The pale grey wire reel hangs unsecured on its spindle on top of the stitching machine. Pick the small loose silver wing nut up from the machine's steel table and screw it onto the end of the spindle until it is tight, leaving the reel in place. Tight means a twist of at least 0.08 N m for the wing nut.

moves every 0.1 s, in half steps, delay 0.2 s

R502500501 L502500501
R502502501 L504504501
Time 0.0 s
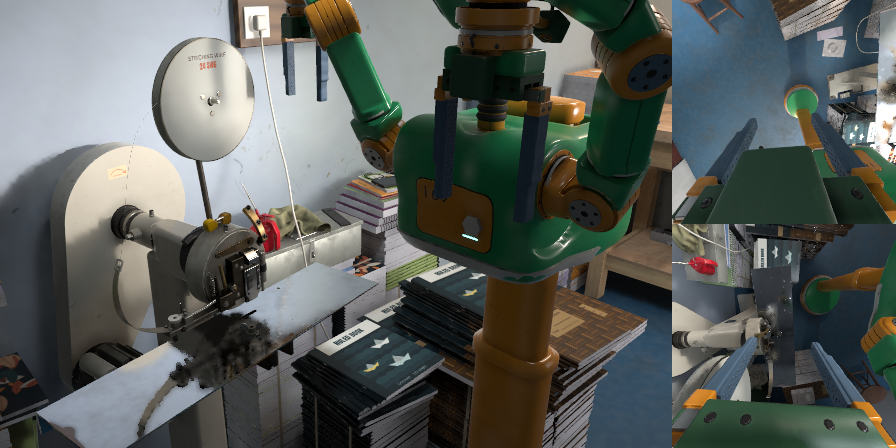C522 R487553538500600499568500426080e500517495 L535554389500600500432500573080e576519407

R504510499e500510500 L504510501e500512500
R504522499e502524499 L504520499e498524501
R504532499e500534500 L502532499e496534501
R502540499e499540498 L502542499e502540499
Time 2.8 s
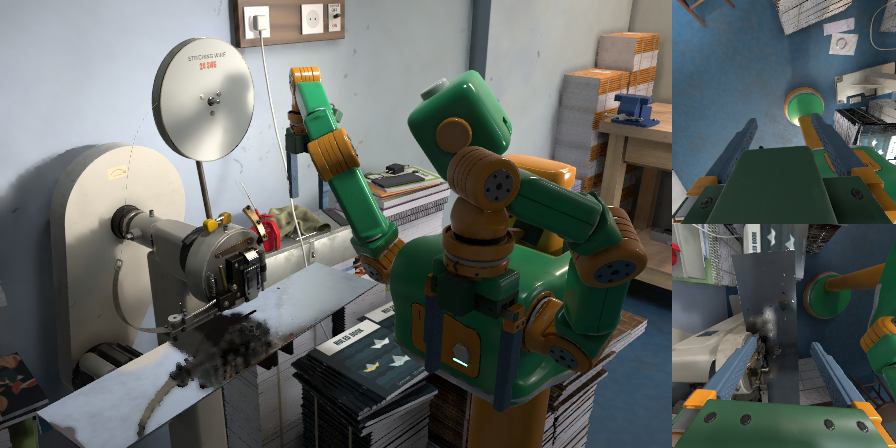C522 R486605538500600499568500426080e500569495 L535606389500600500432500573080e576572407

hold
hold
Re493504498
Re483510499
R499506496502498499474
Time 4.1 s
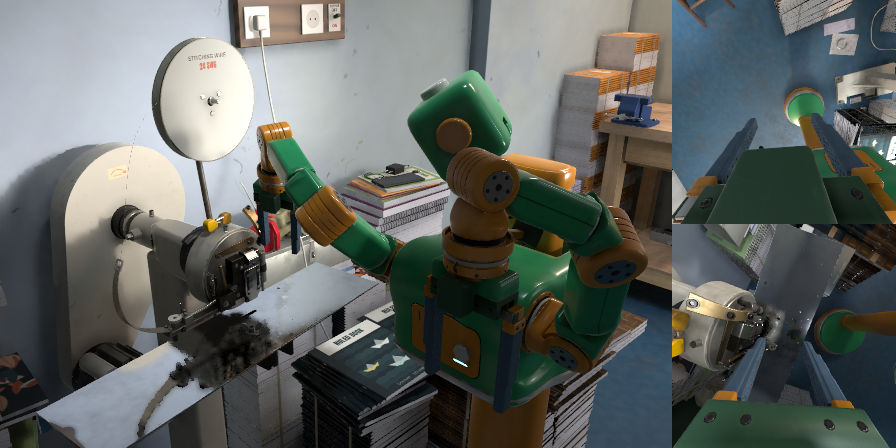C522 R471627518497595530595511472054e498589461 L535606389500600499432500573080e576572407

R458580462525456486500e486642460
R457588473527456484500e491652482
R465580487517470489500e490620503
R477564500e491578513
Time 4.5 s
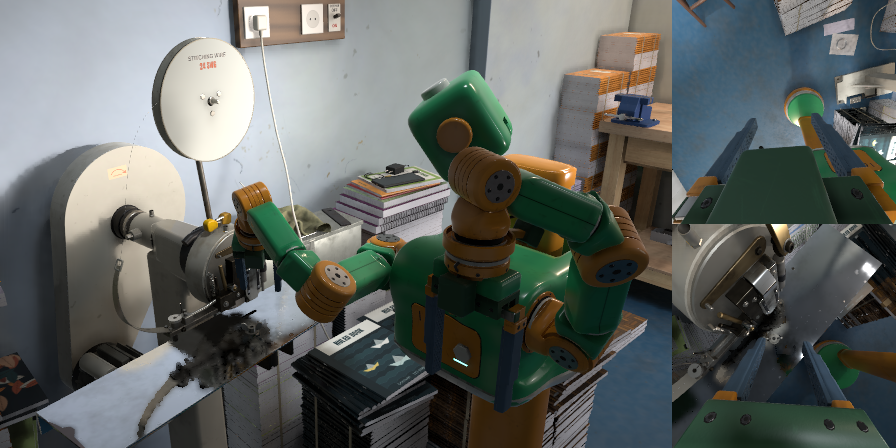C522 R462644510496587548600502505054e496618453 L535606388500600500432500573080e576571407

R486546508496496501500
R491532511496498501500
R496518507
R497510505
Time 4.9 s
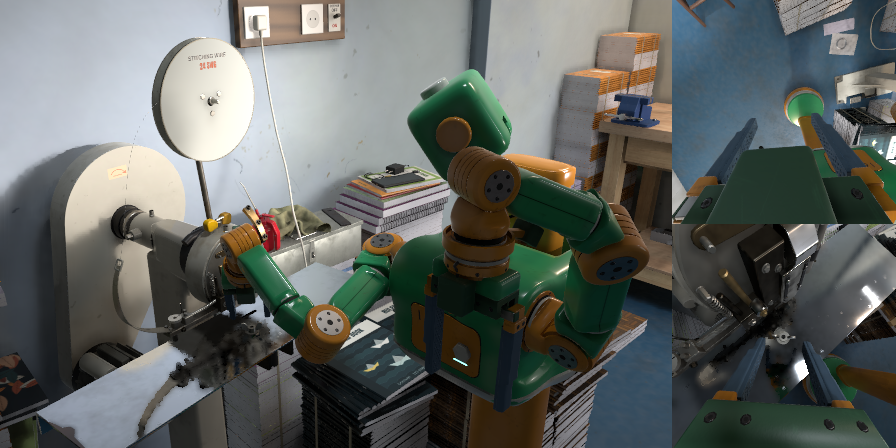C522 R458655511495587550599499511054e495630455 L535606389500600500432500573080e577571407

R499506504
hold
hold
hold
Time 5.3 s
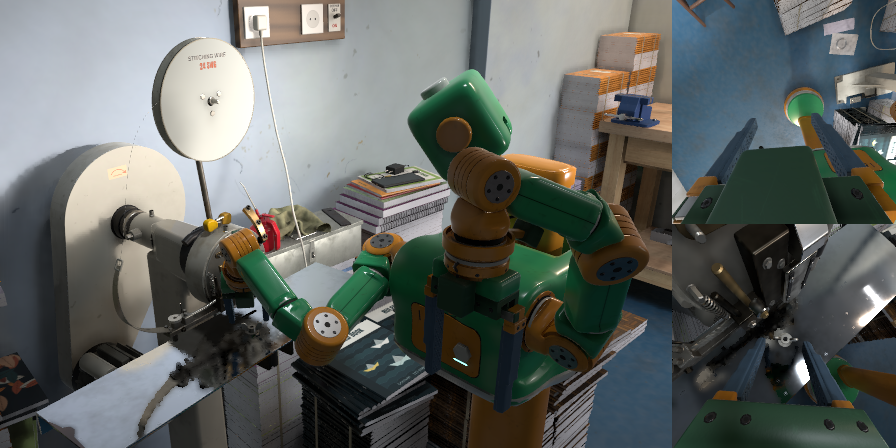C522 R457657512495587550599500511054e495631455 L535606389500600500432500573080e576571407

hold
hold
R502500501
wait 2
R503512510
R505524515500502500500
R503528518 L502500501
R503526518
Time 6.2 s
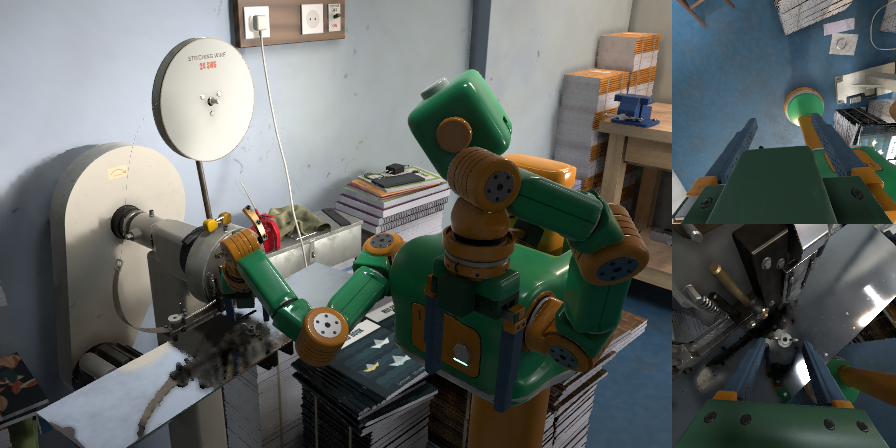C522 R458659513495587549599500511054e495632456 L535606389500600500432500573080e576571407

R501518512
R502510506
hold
hold
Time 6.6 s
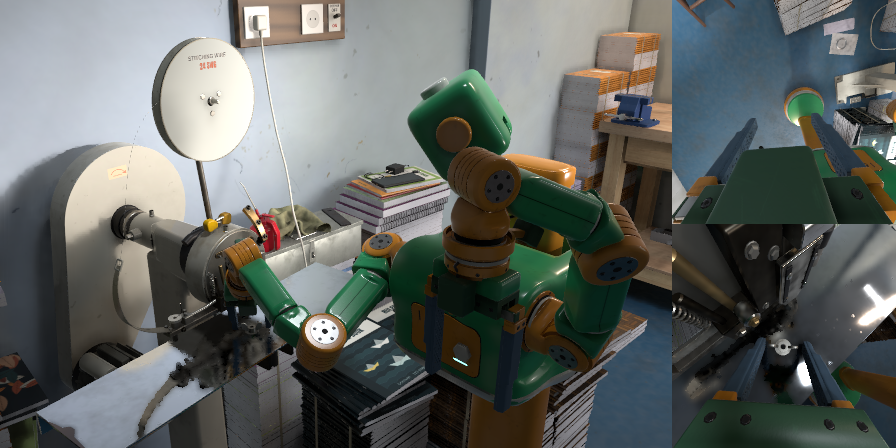C522 R458664516495587549600500510054e494635457 L535606389500600500432500573080e576571407

hold
R502500501500502500460
R502500501500502500460
R501500502500500500460
R501500502500498500490
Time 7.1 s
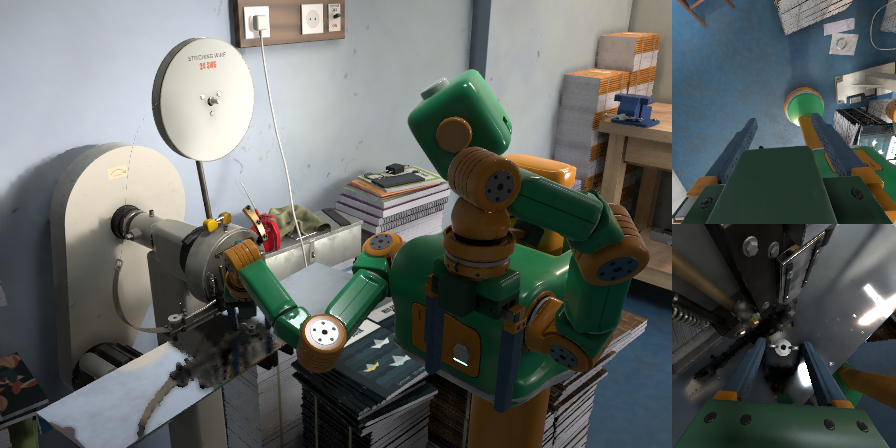C522 R458664516496587550600500509042e494635457 L535606389500600500432500573080e576571407

R503486497501500502490
R507466488501500502490
R506434479512494511500e517492487
R505398476530486524500e532522488
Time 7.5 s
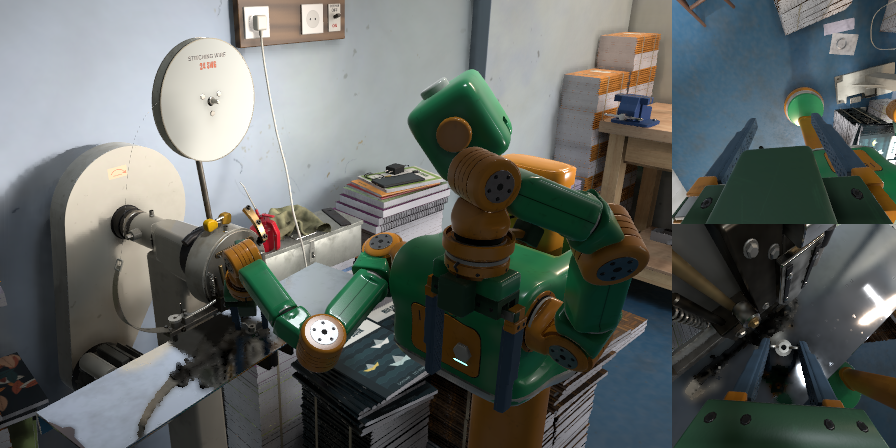C522 R458662515495587550600500509041e495633456 L535606389500600500432500573080e576571407

R506376471541482534500e531542499
R507372473544480537500e514542511
R506370477546480536500e493532519
R505366482548480534500e484514515
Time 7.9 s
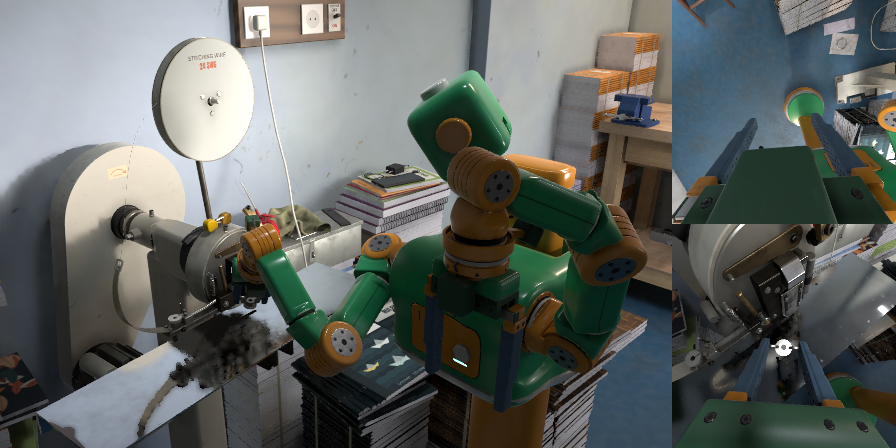C522 R459639509472570566596517522041e501639455 L535606388500600500432500573080e576571407

R505364488548478534500e477500513
R506362492549478533500e479492508
R506358498553478532500e481488506
R506358505555480530500e469482513
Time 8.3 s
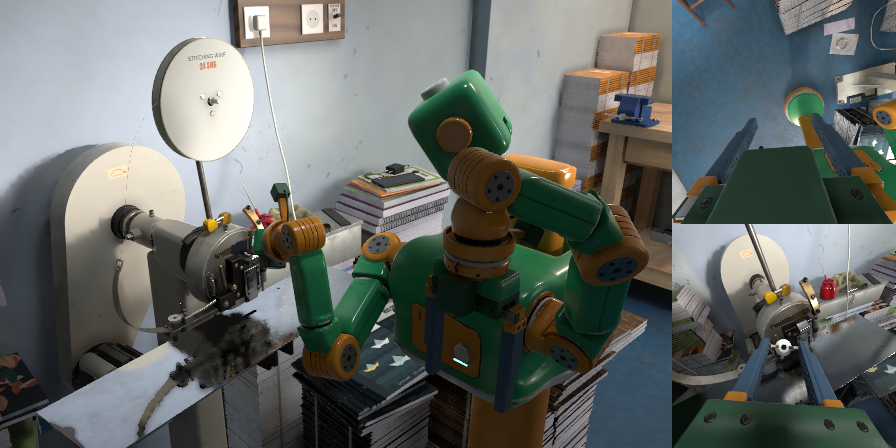C522 R460610506446535576584530546041e497639457 L535606388500600500432500573080e576571407

R504360513557480529500e463480517
R502364520558482527500e467478516
R496370530559484524500e464478519
R493376540561488524500e455470532
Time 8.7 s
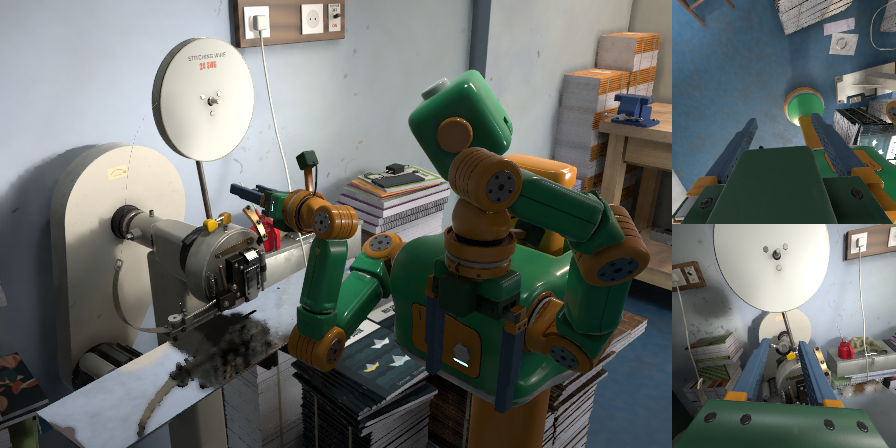C522 R460581507431493572569523569041e490633459 L535606388500600500432500573080e576571407

R489396541556492521500
R488428537542498517500
R488456529526500511500
R488474522
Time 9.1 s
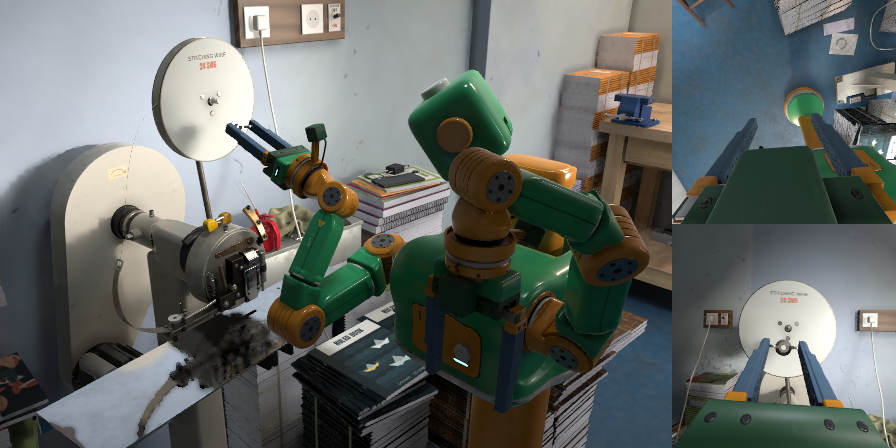C522 R457557515429457556561503579041e481627466 L535606389500600500432500573080e576571407

R490486515504500501500
R495492510
R498496507
hold
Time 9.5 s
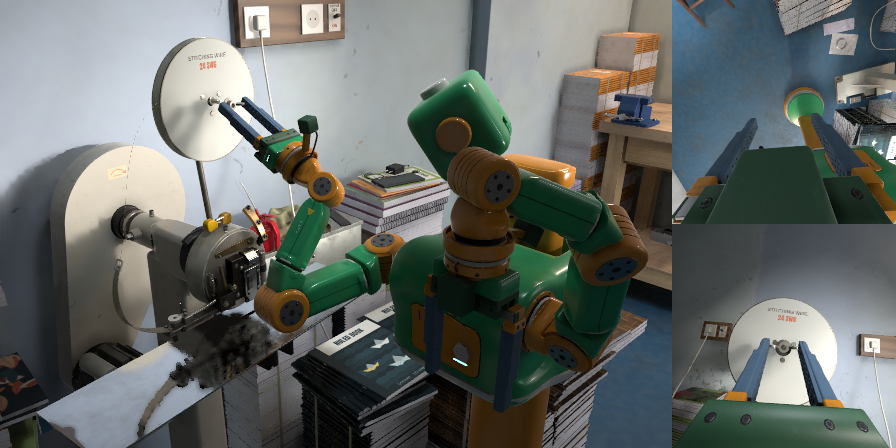C522 R454552519431450552561498579041e478625470 L535606389500600500432500573080e576571407

R501500502
hold
hold
hold
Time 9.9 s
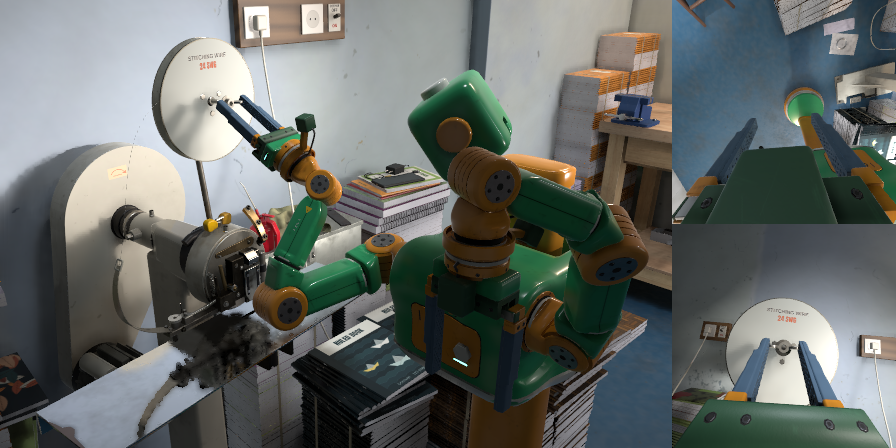C522 R454551520431450552561498579041e478625470 L535606389500600500432500573080e576571407

R493500512
R483502522
R485502519
R493500510
hold
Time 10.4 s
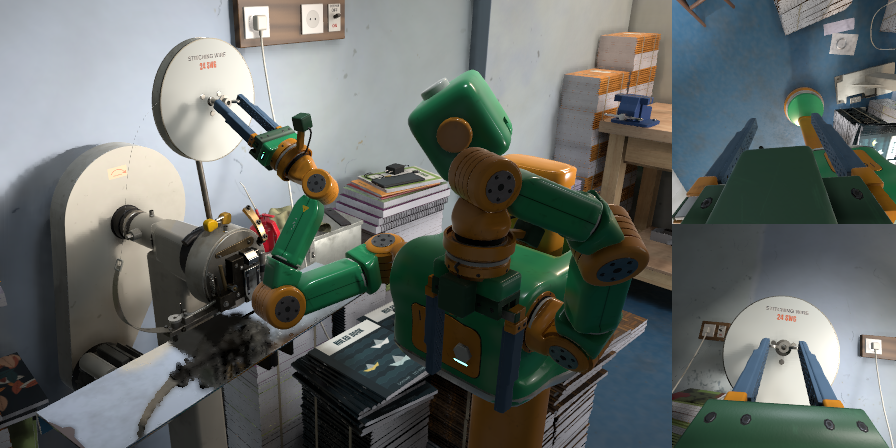C522 R451552522431450552561498579041e476625473 L535606389500600500432500573080e576571407

hold
hold
R502500501
hold
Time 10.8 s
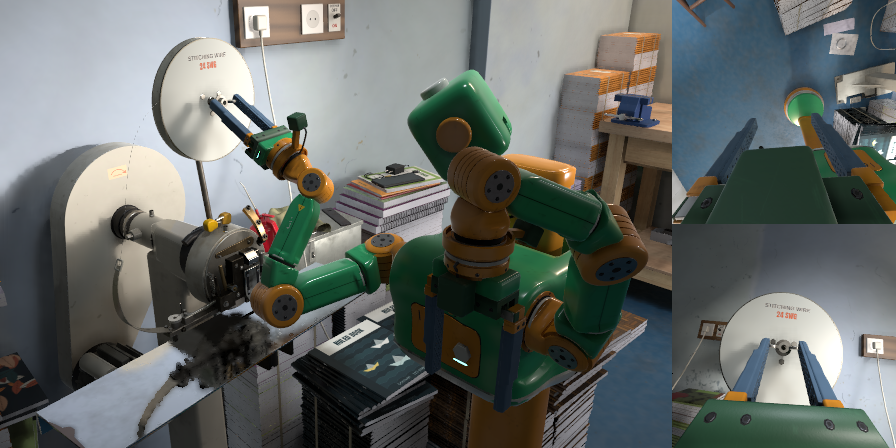C522 R451552523431450552561498579041e476625473 L535606389500600500432500573080e576571407

R501500504
R499500504
R499500504
R499500504
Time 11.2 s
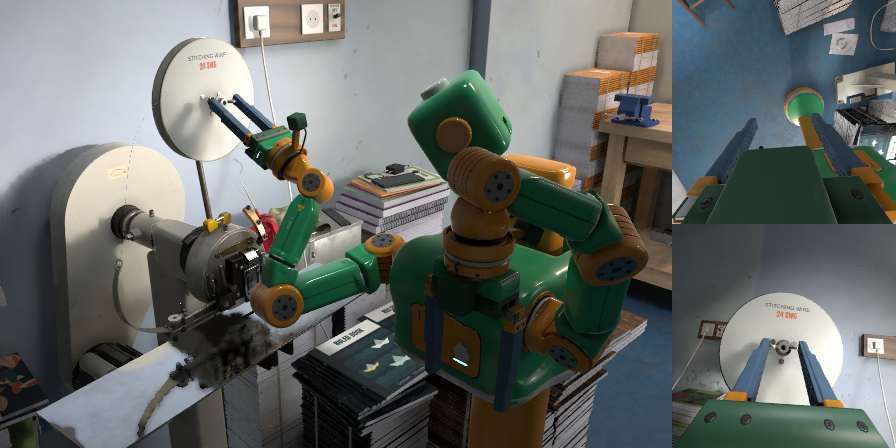C522 R450552523431450552561498579041e476626473 L535606389500600500432500573080e576571407

R497500505
R497500505
hold
hold
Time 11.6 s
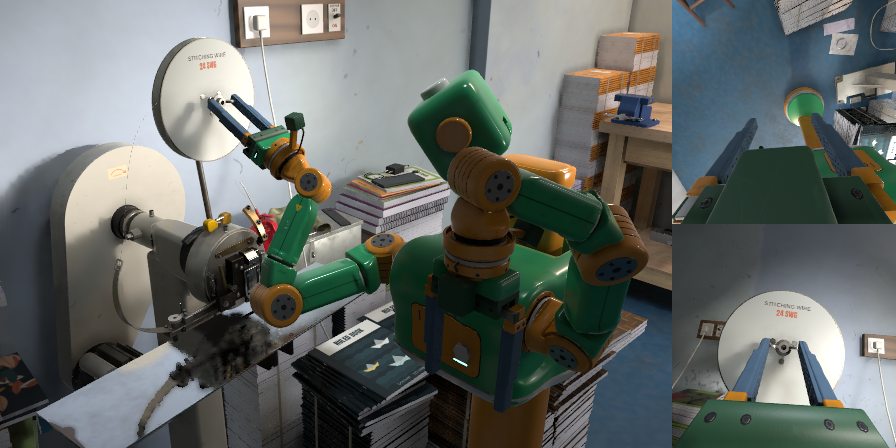C522 R449552524431450552561498579041e475626474 L535606389500600500432500573080e576571407

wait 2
R497498505
R494498508
R494500508
R495500506
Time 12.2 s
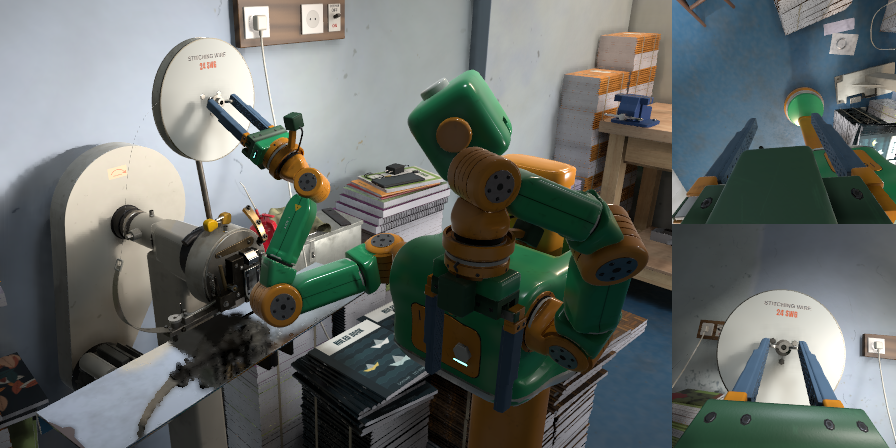C522 R448552525431450552561498579041e475626475 L535606389500600500432500573080e576571407

R497500505
R499500504499500502500
R499500504486500510500
R499500504475498520500
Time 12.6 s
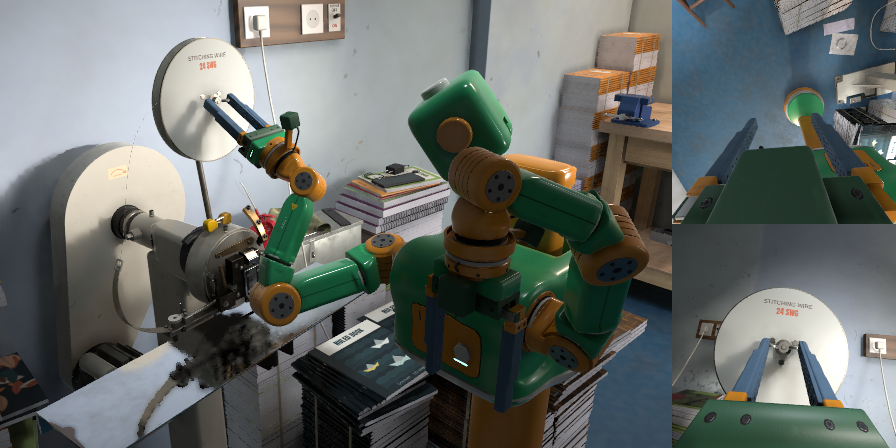C522 R447552526431450552561498579041e475627475 L535606388500600500432500573080e576571407

R499500504469498524500
R499500504469498524500
R499500504469498524500
R499500504469498524500
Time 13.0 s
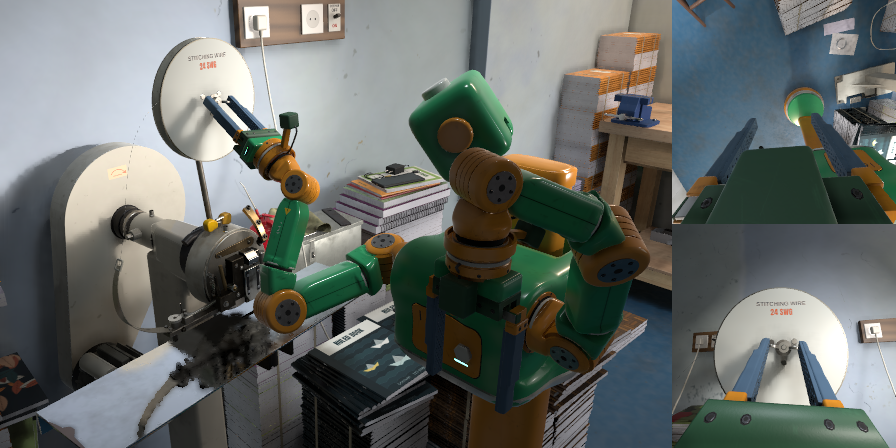C522 R447552526438451562560522577041e479627469 L535606388500600500432500573080e576571407

R499500504469498524500
R499500504471498523500
R499500504484498515500
hold
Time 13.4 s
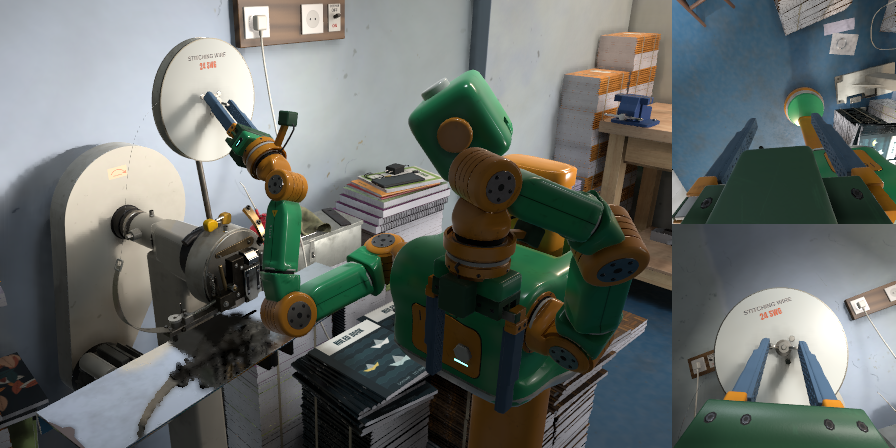C522 R448552526447457573554549568041e482625464 L535606388500600500432500573080e576571407

R499500504498498501500
hold
R499500504500498500500
hold
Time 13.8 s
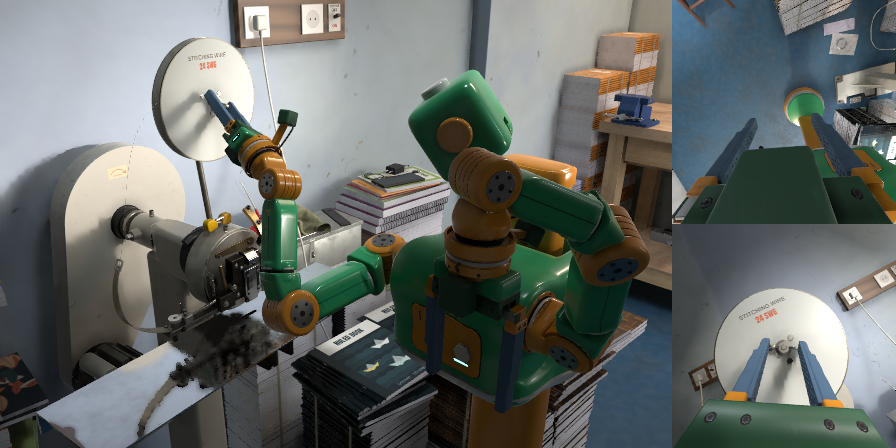C522 R448552526449458575551555566041e482624464 L535606388500600500432500573080e576571407

hold
R499500504500498500515
hold
hold
hold
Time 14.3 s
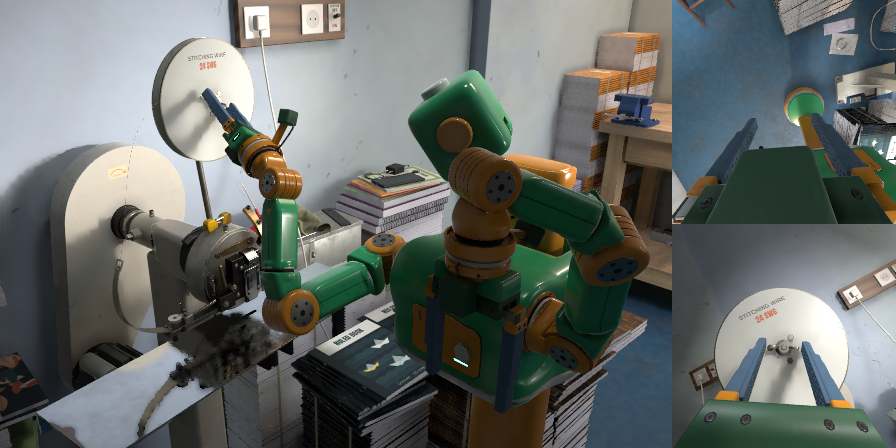C522 R447552526448459575551555566056e482624464 L535606389500600500432500573080e576571407

R502500499505502494500
R502500501520514463500
R502500501536526431500
R502500501546528416500
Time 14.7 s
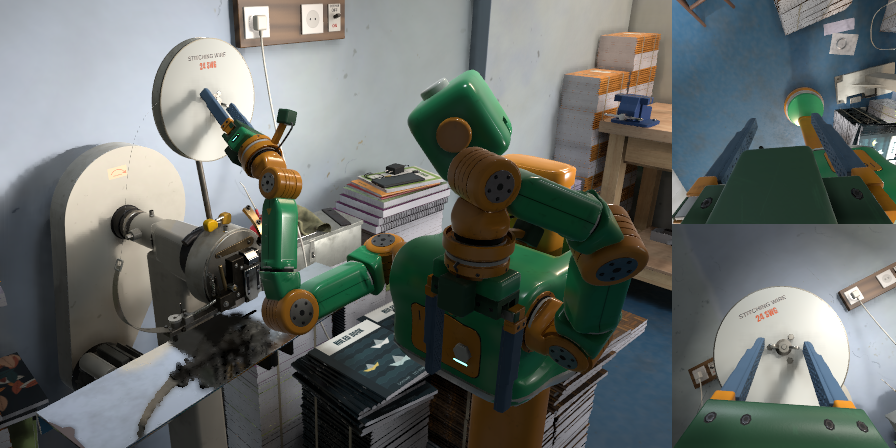C522 R447552526446460574560544567056e482624464 L535606389500600500432500573080e576571407

R502500501550528414500
R502500501552526416500
R502500501556522413500
R501502502556520415500
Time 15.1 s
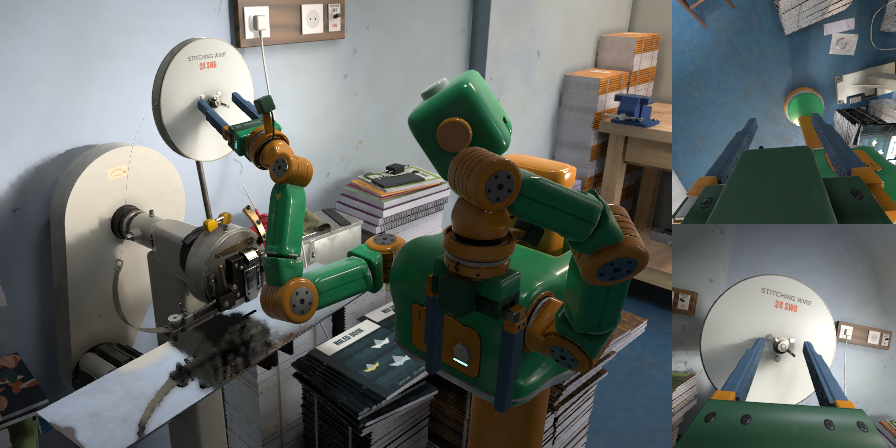C522 R447552526439470573579474556056e482617464 L535606389500600500432500573080e576571407

R502500501559518416500
R502500501561514415500
R502502501561510417500
R501502502564508419500
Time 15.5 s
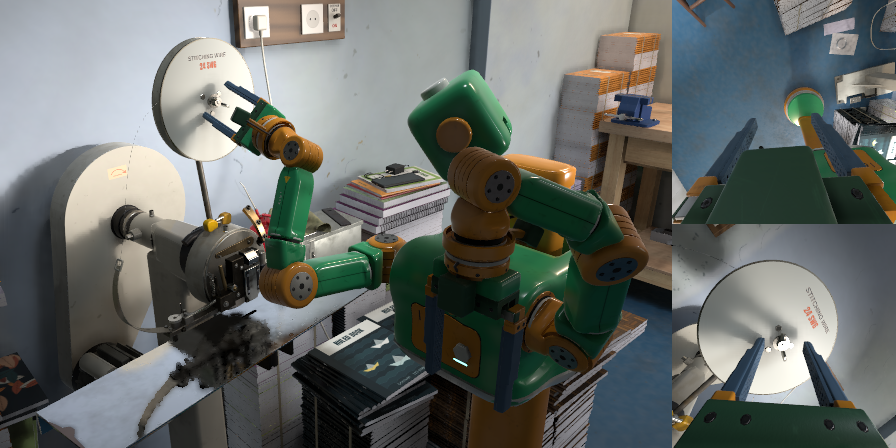C522 R447552526431480570546414522056e482610465 L535606389500600500432500573080e576571407

R501502502566506420500
R502500501566504420500
R502500501565502424500
R502500501552500443500
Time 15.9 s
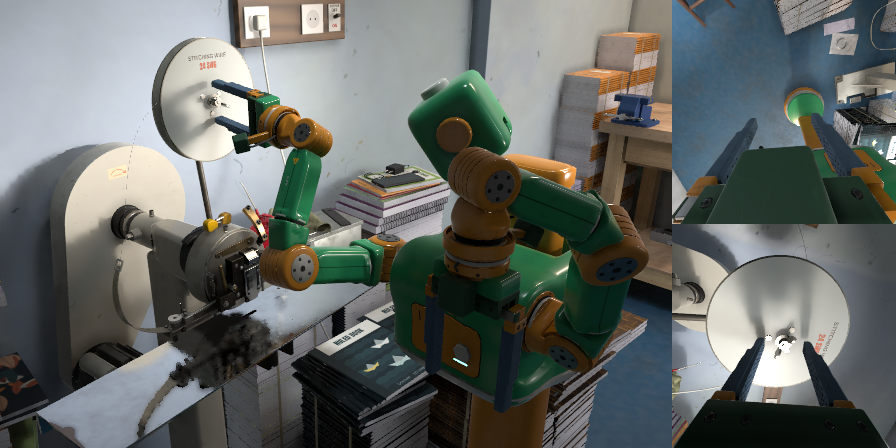C522 R447553526425491565489404474056e482603467 L535606389500600500432500573080e576571407

R502500501535498463500
R502502499527498471500
R502500501527498471500e487494520
R502498501526498474500e456496569
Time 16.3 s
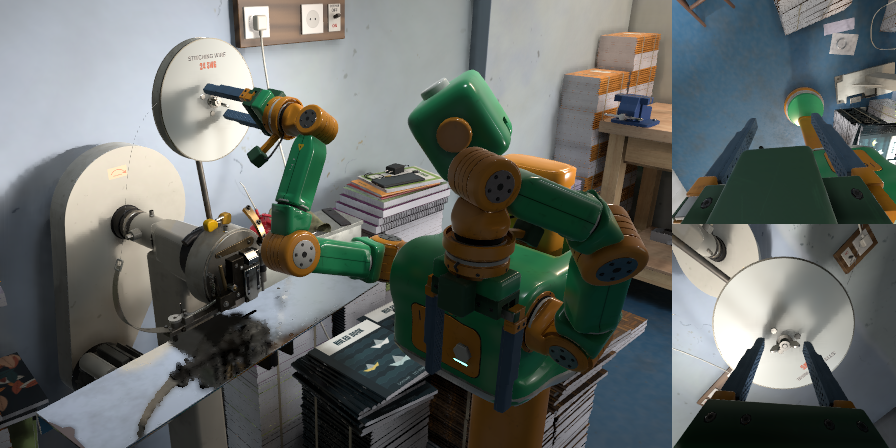C522 R447553526422497562460426446056e483600468 L535606389500600500432500573080e576571407

R501500502517498480500e452502579
hold
R501502502501498498500
hold
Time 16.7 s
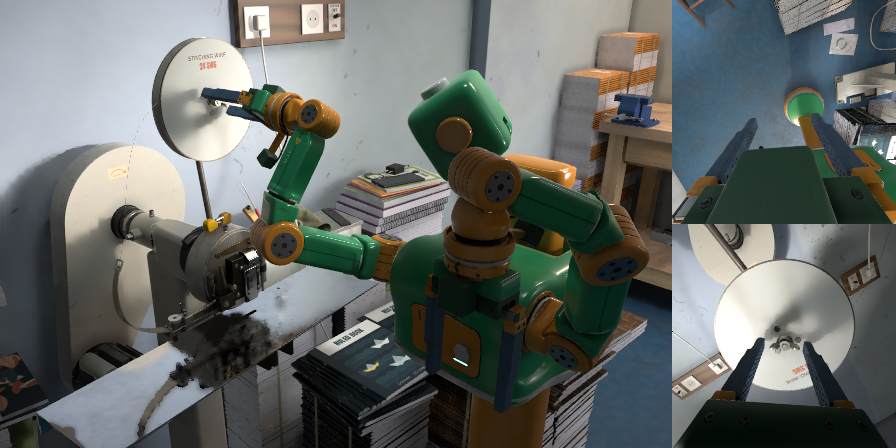C522 R447553526421500562450441437056e476599480 L535606389500600500432500573080e576571407

hold
hold
hold
R502500501500500500460
R502500501500500500460
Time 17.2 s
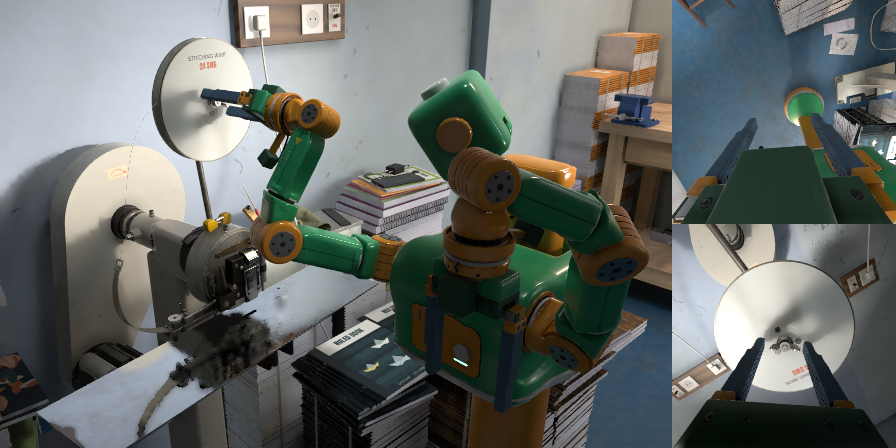C522 R447553526421500561451441436056e476599480 L535606389500600500432500573080e576571407

R502498501500500500460
R505500503500500500490
R505500503488500510490
R503500503456500534490
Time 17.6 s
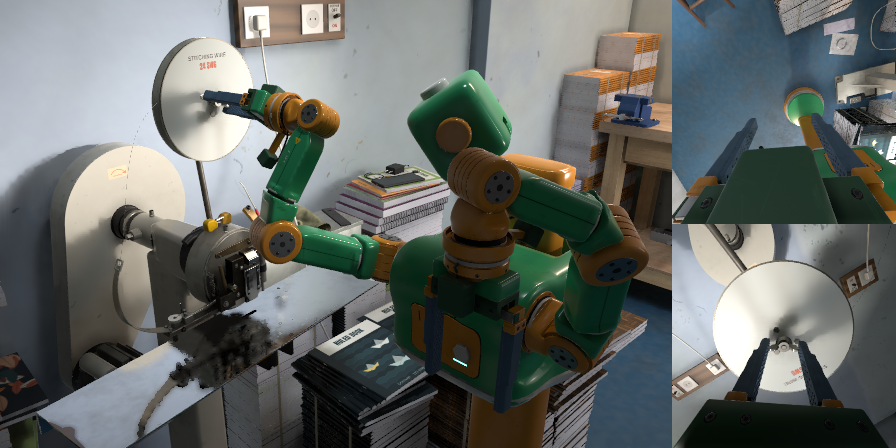C522 R446553526421500561451441436041e476599480 L535606388500600500432500573080e576571407

R502498501425500557500
R502498501413500567500e508502483
R502498501412500570500
R502498501412500570500
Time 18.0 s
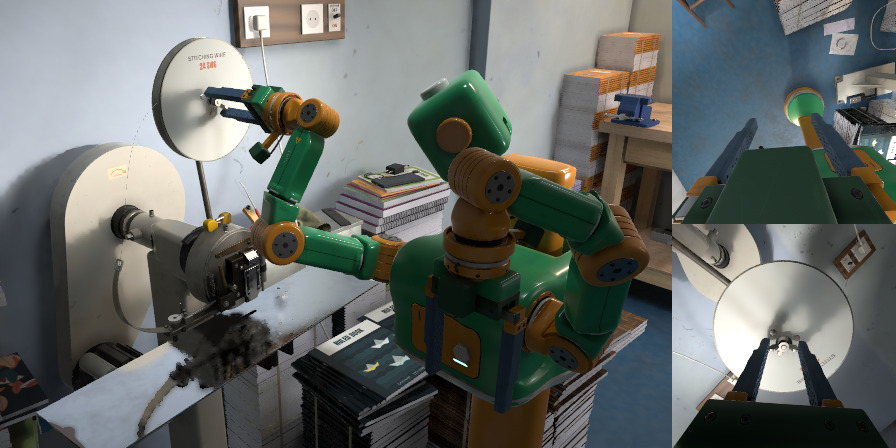C522 R446553526421500561473410465041e478599477 L535606388500600500432500573080e576571407

R502498501412500570500
R502498501414500569500
R503498503412500570500e507500490
R503498503414498569500
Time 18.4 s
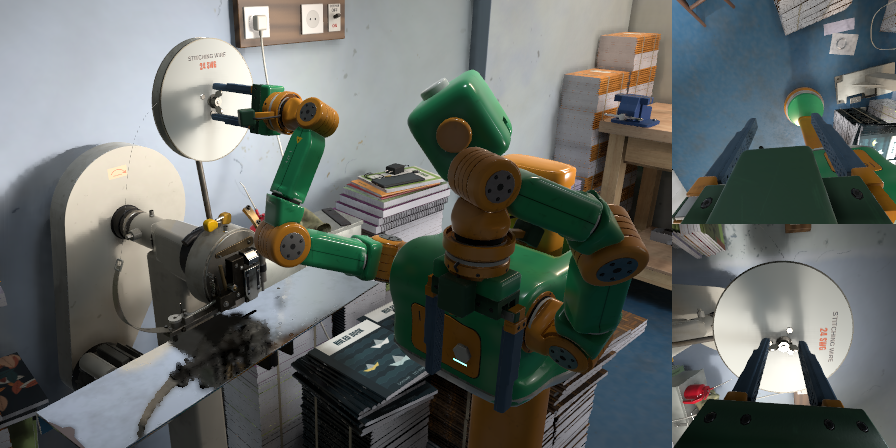C522 R446552526421501561522407530041e480598473 L535606388500600500432500573080e576571407

R505498503414500569500
R505498503412500570500
R505498503412500570500
R505500503412500570500e504502493
